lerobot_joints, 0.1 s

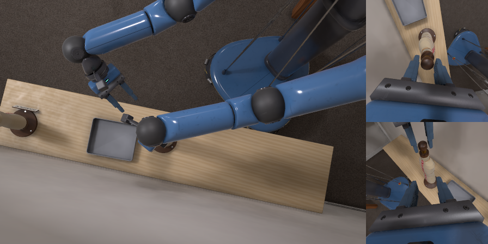R joints 14 45 53 50 -109 84, 652 -191 344, -6 76 -65, 100 8 0, 45. L joints -25 50 55 0 -105 128, 641 -47 333, 0 0 -100, -97 -22 0, 37. Torso joints 788. Base. Camera 608 40 1389, -5 -7 -100, -78 62 0
{"right_j1.pos": 13.8, "right_j2.pos": 45.2, "right_j3.pos": 52.6, "right_j4.pos": 50.0, "right_j5.pos": -109.2, "right_j6.pos": 83.7, "right_grip.pos": 48, "left_j1.pos": -25.0, "left_j2.pos": 50.3, "left_j3.pos": 54.9, "left_j4.pos": 0.0, "left_j5.pos": -105.1, "left_j6.pos": 128.0, "left_grip.pos": 40, "t1.pos": 787.8, "forward.pos": 0.0, "left.pos": 0.0, "turn_left.pos": 0.0}

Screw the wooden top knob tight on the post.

{"right_j1.pos": 13.9, "right_j2.pos": 45.2, "right_j3.pos": 52.6, "right_j4.pos": 50.0, "right_j5.pos": -109.2, "right_j6.pos": 83.7, "right_grip.pos": 48, "left_j1.pos": -25.0, "left_j2.pos": 50.2, "left_j3.pos": 55.0, "left_j4.pos": 0.0, "left_j5.pos": -105.1, "left_j6.pos": 155.4, "left_grip.pos": 40, "t1.pos": 787.8, "forward.pos": -0.1, "left.pos": 0.0, "turn_left.pos": 0.0}
